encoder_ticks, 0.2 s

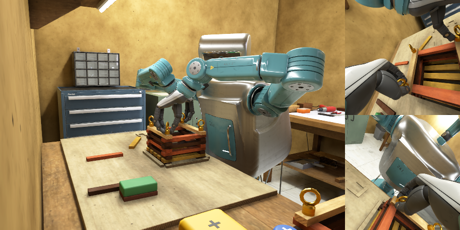R joints 118 7 -82 91 138 -99 -87, 371 9 140, 0 -1 -100, -100 2 0, 9, tips 14 34 124, 21 58 125, 4 58 125. L joints 146 55 -112 123 99 -52 24, 502 149 141, 0 0 -100, -71 71 0, 11, tips 16 -36 123, 21 -62 125, 4 -62 125. Torso joints 134. Base. Camera 877 891 338, -46 -87 -18, -89 46 1
3394,2124,1113,3080,3618,918,1055,9,14,34,124,21,58,125,4,58,125,3705,2670,770,3448,3170,1457,2319,11,16,-36,123,21,-62,125,4,-62,125,134,0,0,2048

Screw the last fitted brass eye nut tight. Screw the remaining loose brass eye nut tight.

3409,2209,1095,3157,3616,1067,1233,0,17,45,120,20,50,122,4,55,123,3615,2677,841,3353,3364,1426,1919,0,16,-43,121,21,-54,123,5,-57,124,134,0,0,2048
